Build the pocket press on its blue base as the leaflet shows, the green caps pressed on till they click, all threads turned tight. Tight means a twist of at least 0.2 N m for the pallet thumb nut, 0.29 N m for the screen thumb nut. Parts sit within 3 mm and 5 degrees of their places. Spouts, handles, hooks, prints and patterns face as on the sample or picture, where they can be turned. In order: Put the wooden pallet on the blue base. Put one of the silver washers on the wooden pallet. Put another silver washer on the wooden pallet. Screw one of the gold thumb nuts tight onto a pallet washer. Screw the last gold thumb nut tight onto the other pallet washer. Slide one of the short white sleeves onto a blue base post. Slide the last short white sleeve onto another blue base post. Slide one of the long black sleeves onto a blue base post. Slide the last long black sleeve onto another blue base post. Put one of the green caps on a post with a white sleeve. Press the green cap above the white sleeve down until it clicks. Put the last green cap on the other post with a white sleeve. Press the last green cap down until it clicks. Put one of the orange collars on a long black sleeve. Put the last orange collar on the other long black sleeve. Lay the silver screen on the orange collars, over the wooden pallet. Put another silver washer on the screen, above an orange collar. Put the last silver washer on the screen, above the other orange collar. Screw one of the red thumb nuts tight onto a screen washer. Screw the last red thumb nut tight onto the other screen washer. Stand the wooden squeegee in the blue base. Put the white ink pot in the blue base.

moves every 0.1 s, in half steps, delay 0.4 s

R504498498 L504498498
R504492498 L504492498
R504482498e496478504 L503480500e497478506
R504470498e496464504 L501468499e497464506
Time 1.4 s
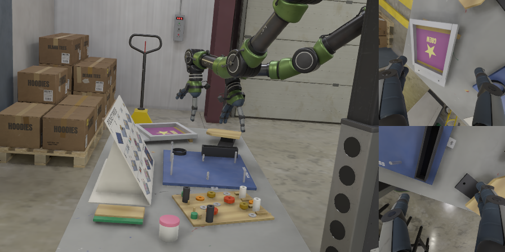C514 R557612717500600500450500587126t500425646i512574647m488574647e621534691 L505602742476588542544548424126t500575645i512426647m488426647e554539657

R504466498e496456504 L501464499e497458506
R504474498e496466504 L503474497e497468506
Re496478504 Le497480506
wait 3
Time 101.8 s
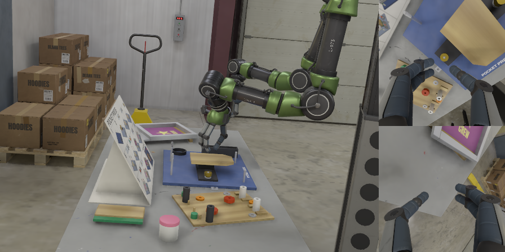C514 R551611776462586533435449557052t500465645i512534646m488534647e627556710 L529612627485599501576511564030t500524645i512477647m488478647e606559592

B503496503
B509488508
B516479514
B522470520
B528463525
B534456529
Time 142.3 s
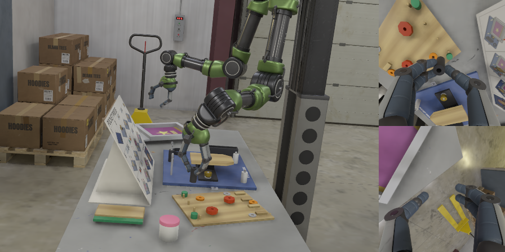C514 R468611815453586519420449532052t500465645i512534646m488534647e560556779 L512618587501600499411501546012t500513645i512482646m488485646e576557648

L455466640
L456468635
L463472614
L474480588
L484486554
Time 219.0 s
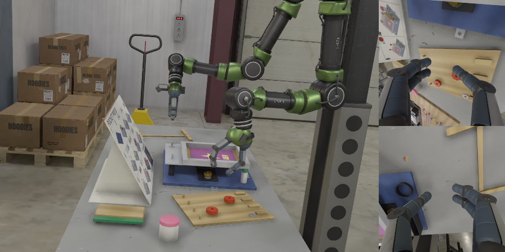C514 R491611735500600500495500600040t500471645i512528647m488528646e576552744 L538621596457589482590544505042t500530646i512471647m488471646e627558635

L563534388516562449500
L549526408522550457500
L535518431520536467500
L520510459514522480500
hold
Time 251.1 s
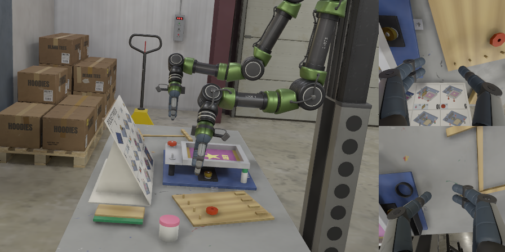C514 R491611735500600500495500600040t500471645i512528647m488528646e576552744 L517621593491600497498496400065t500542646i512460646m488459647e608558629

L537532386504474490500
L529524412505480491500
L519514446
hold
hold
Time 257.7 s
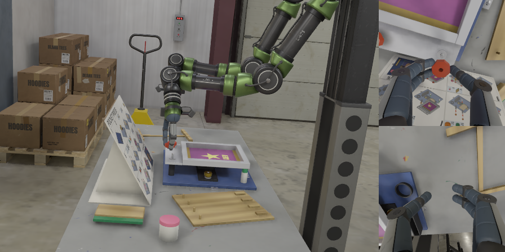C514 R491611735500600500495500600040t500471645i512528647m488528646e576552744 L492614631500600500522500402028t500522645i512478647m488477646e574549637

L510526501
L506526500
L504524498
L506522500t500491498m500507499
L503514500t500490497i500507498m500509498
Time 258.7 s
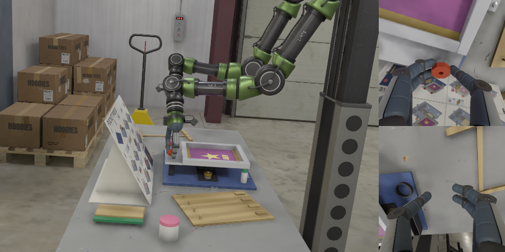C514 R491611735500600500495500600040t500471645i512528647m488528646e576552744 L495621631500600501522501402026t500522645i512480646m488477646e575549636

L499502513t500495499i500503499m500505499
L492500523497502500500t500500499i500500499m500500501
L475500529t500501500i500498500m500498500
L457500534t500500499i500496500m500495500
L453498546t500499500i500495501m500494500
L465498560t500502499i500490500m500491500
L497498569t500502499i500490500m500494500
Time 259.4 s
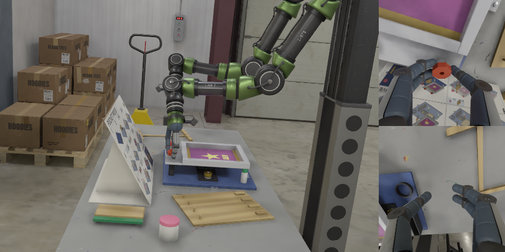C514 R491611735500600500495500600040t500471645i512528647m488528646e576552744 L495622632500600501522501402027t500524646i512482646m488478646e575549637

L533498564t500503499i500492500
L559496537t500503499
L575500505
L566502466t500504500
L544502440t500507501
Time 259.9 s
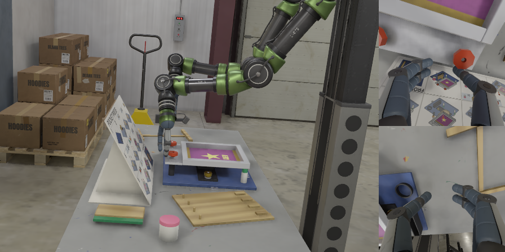C514 R490611735500600500495500600040t500471645i512528647m488528646e576552744 L487622641500600500521500402043t500531645i512473646m488470646e566544641

L507502429t500510502
L473502433t500514503
L444502457t500514503
L425500486t500509502
L440500523t500502501
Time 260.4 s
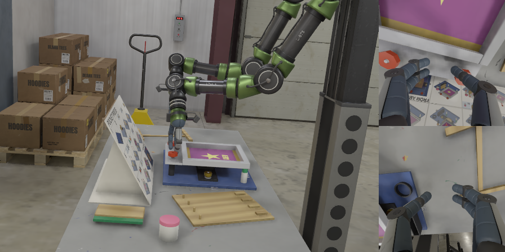C514 R491611736500600500495500600040t500471645i512528647m488528646e576552745 L498621643500600500521500402039t500525643i512469646m488468646e577550640

L462496549t500496500
L500494564t500493499
L531494560t500493499
L559498537t500492499
L578500505t500495499
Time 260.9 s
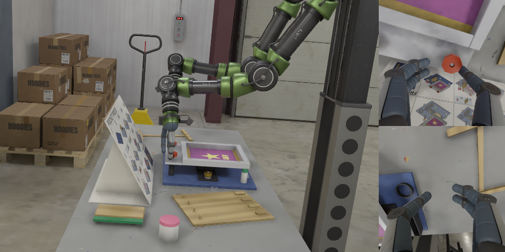C514 R490611735500600501495499600040t500471645i512528647m488528646e576552744 L489623636500600500521500402055t500541646i512469646m488468646e569546639

L570502467
L545504441t500504500
L508504430t500507501
L474504434t500512502
L444502455t500515503
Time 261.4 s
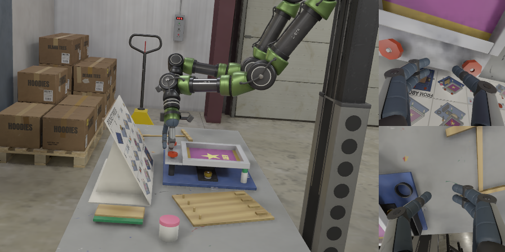C514 R491611736500600500495500600040t500471645i512528647m488528646e577552744 L493622646500600500520500402042t500528645i512469646m488468646e572547642

L422498481t500516503
L430500519t500506501
L456500549t500500501
L497496564t500496500
L528494563t500493499
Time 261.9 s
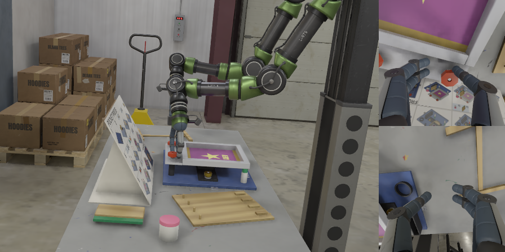C514 R491610735499600500495500600040t500471645i512528647m488528646e576552744 L497622636501600499522499402049t500535645i512469646m488468646e575549638

L536494546t500493499
L535498525t500494499
hold
hold
Lt500501500
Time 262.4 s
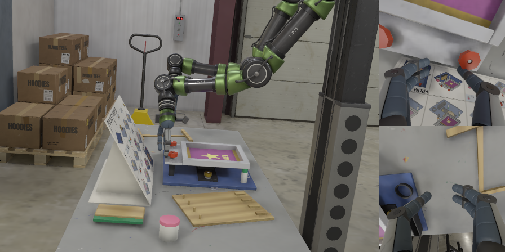C514 R490611735500600500495500600040t500471645i512528647m488528646e576552744 L487622643499600500521500402052t500537646i512469646m488468646e567544642

Lt500502500
L506500497
L527496489t500503500
L549494478t500504501
L551494458
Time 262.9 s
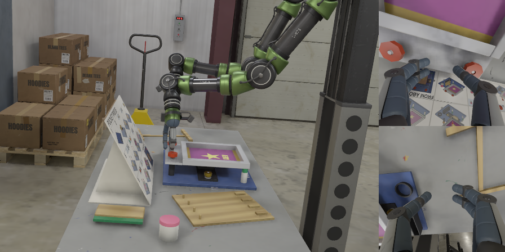C514 R491611735500600500495500600040t500471645i512528647m488528646e576552744 L492622647500600500521500402045t500530645i512469646m488468646e569545643

L540496438t500506501
L505498431t500509501
L473500433t500513502
L444500457t500513502
L426498485t500509501
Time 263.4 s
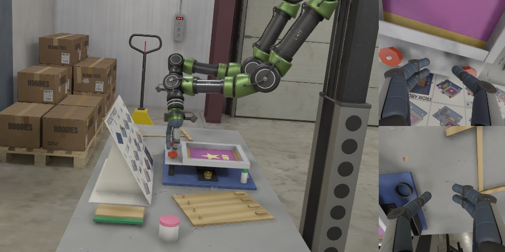C514 R491611736500600500495500600040t500471645i512528647m488528646e576552744 L496622645500600500521500402042t500527645i512469646m488468646e575549641

L438500521t500502500
L462498549t500498500
L499496565t500494499
L533496562
L560496538t500492499
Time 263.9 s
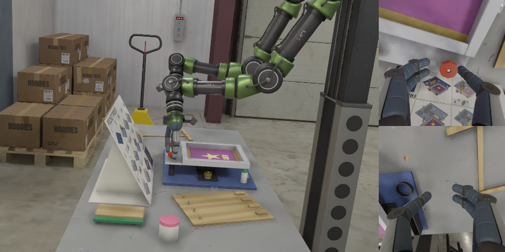C514 R491611735500600500495500600040t500471645i512528647m488528646e576552744 L493622635500600500522500402054t500540646i512469646m488468646e572547638

L581500505t500494499
L570502467
L544502442t500503501
L507502432t500506501
L473502436t500509502
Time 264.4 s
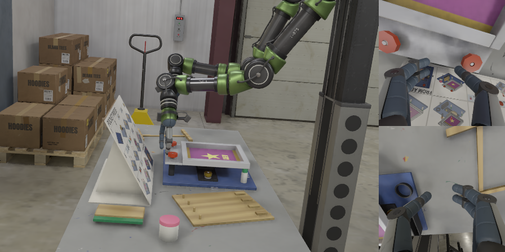C514 R490611735500600500495500600040t500471645i512528647m488528646e577552744 L490622645499600500520500402046t500532645i512469646m488468646e569546642

L444502457t500512502
L423498482t500511502
L434500520t500503501
L459500549t500499500
L497496564t500497500
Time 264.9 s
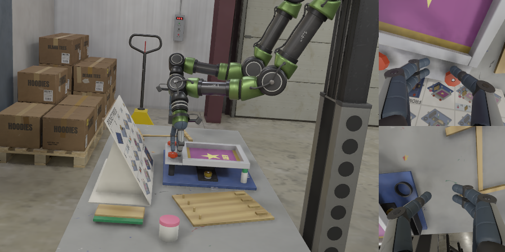C514 R491611736500600500495500600040t500471645i512528647m488528646e576552744 L499622638501600500522499402041t500526644i512469646m488468646e577550639

L531496563t500495499
L562496540t500492499
L581498505t500494499
L570500467t500499500
L544502440
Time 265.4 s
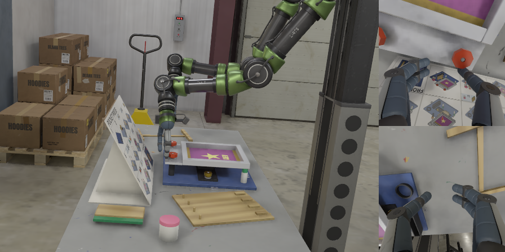C514 R490611735500600500495500600040t500471645i512528647m488528646e576552744 L487622640500600500521500402055t500540646i512469646m488468646e566544641

L507504432t500505501
L477504434t500509501
L466502451t500512502
Lt500512502
Lt500504501
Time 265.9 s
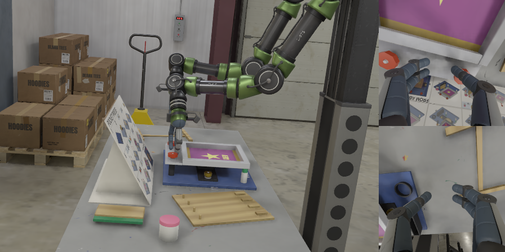C514 R491611736500600500495500600040t500471645i512528647m488528646e576552744 L498622643500600500521500402040t500525644i512469646m488468646e577550640

L496498496
Lt500498500
Lt500496499
hold
Lt500497499
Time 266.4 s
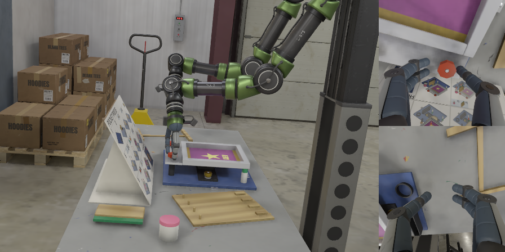C514 R490611735500600500495500600040t500471645i512528647m488528646e576552744 L494623634500600500522500402052t500537646i512469646m488468646e574549638

Lt500497500
Lt500497500
Lt500497500
Lt500497500
hold
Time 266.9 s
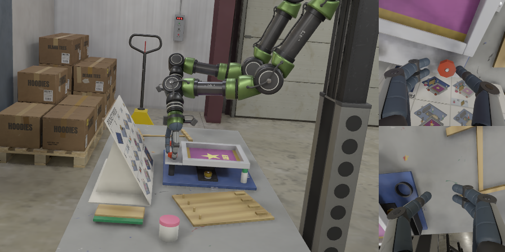C514 R491611735500600500495500600040t500471645i512528647m488528646e576552744 L495622634500600500521500402050t500535645i512469646m488468646e575549638

hold
L503500500t500496499
hold
L492498503
L472498509
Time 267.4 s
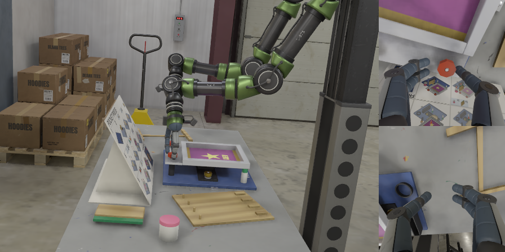C514 R491611735500600500495500600040t500471645i512528647m488528646e576552744 L494622634500600500521500402049t500534646i512469646m488468646e575549638

L458498524
L457498545t500496500
L477498561
L511498569t500493499
L547498556t500491499
L573498525t500494499
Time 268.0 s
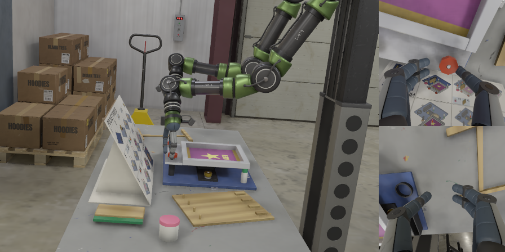C514 R491611735500600500495500600040t500471645i512528647m488528646e576552744 L491622635500600500521500402049t500535645i512469646m488468646e571547638

L575498488t500499500
L557500452t500503501
L525502436t500506501
L487502432t500507501
L458500449t500510502
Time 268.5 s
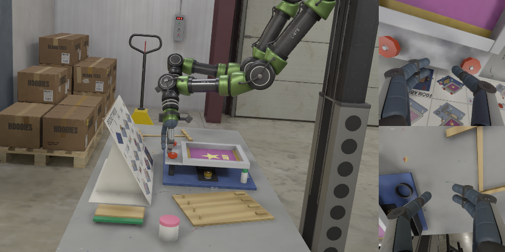C514 R490611735500600500495500600040t500471645i512528647m488528646e576552744 L492622645500600500520500402041t500527644i512469646m488468646e571547642

L433498472t500511502
L432498490t500505501
L452498498
L477496498t500498499
L501496493t500496499
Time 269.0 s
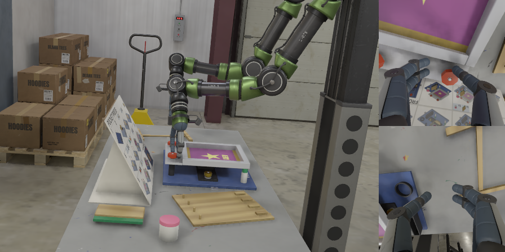C514 R491611735500600500495500600040t500471645i512528647m488528646e576552744 L498622636501600500522500402047t500533645i512469646m488468646e577550638

L520498488
L531500482t500497500
L535500481500494500500
L534502482500484500500
L529502487500470500500
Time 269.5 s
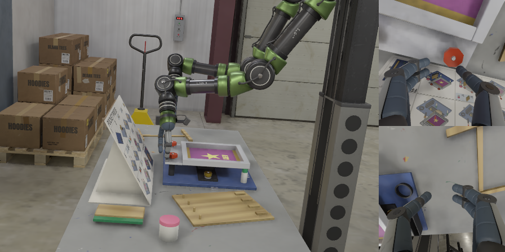C514 R490611735500600500495500600040t500471645i512528647m488528646e576552744 L488622635500600500521500402051t500536646i512469646m488468646e568545639

L520500491500454500500
L514498494500450500500
L507498498500454500500
L504498498500466500500
hold
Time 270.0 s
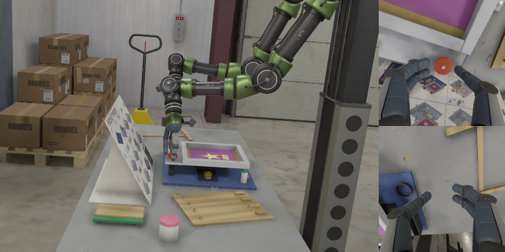C514 R491611735500600500495500600040t500471645i512528647m488528646e576552744 L494623632500600500528500404048t500533646i512469646m488468646e573548637

hold
hold
hold
hold
L500498500t500495500i500504501m500505501
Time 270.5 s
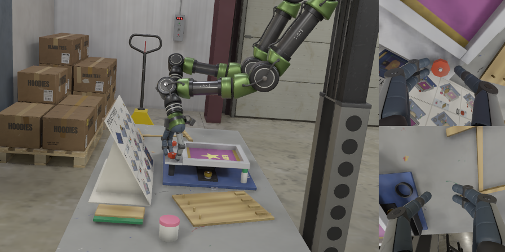C514 R491611735500600500495500600040t500471645i512528647m488528646e576552744 L495623631500600500552500415048t500533646i512469646m488468646e570547636

L499498501500502500500
L499498501500516500500t500495500i500504500m500505500
L500498503500534500500t500495500i500505500m500506500
L501498501500560500500t500495500i500505500m500506500
L503498500500580500500t500495500i500505500m500506500
L503498500500596500500t500495500i500505500m500506500
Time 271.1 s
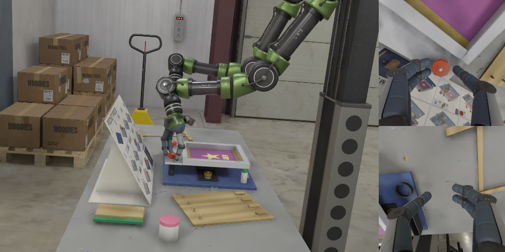C514 R491611735500600500495500600040t500471645i512528647m488528646e576552744 L495623631500600500553500415041t500529646i512472647m488472647e570546636

L503498500499602501500t500497500i500501500m500506500
L504498498499606501500t500493498i500505498m500505498
L504498498499606501500t500480492i500515495m500514494
L503498497499606501500t500469484i500525490m500524489
L503498497500606500500t500467482i500526489m500526488
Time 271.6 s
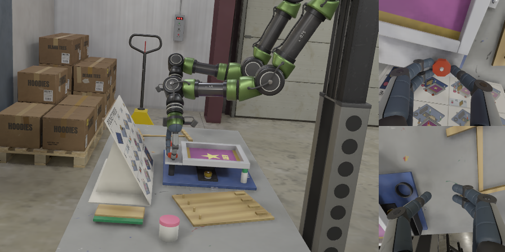C514 R491611735500600500495500600040t500471645i512528647m488528646e576552744 L495623632500600500511500401029t500524646i512476647m488479647e576550637

L504496498501606501500i500526489m500527488
L504496498500608503500t500469484
L504496498500608503500
L506496497500604503500
L504496496500584503500
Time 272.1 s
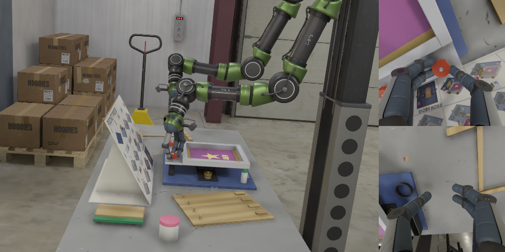C514 R490611735500600500495500600040t500471645i512528647m488528646e576552744 L494623632501600500444501417025t500521644i512478646m488480646e588555635

L504496496500562503500
hold
L504496496499518501500
hold
L504496496500504500500
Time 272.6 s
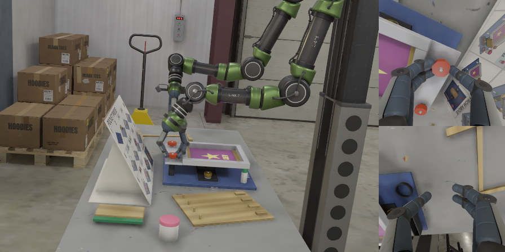C514 R490611735500600500495500600040t500471645i512528647m488528646e576552744 L494623632501600501405501470025t500521644i512478646m488480646e597557632

hold
hold
hold
Lt500476489i500520493m500521492
Lt500491497i500507498m500507498
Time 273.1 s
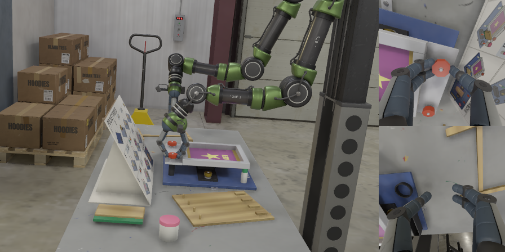C514 R490611735500600500495500600040t500471645i512528647m488528646e576552744 L494623632500600500402500480025t500521644i512478646m488480646e598557632

Lt500501500i500499500m500499500
L503496494t500502500i500498500m500498500
Lt500502500i500497500m500497500
Lt500502500i500497500m500497500
Li500497500
Li500497500
L503500500500494500500i500497500m500501499
